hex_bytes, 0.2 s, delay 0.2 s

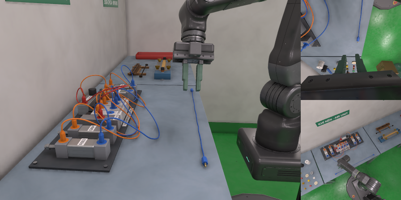R 114 200 653, -6 88 -47, 100 5 -3, 24. Base. Camera 1194, 0 34 94, 100 1 0

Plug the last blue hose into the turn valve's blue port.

90089D9E98096BD84BC78800800800
